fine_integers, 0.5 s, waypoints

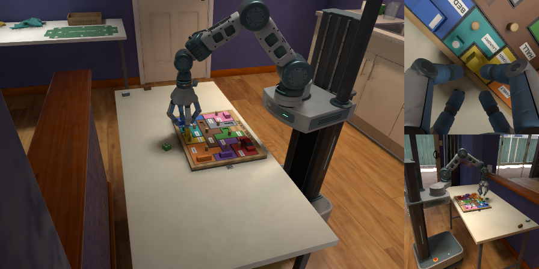R 559 -89 100, 0 0 -100, 16 99 0, 39, tips 0 -29 158, 30 0 158, 0 29 157, -29 0 157. Base. Camera 991 852 729, -40 -73 -56, -88 47 3
55875,-8945,10023,-2448,-31303,-14,3945,0,-2926,15765,2980,0,15804,0,2919,15727,-2923,0,15745,0,0,0

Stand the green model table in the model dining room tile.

64448,-6694,8802,1376,-31367,50,3993,0,-2943,15763,3011,0,15800,0,2930,15722,-2962,0,15742,-1,0,2
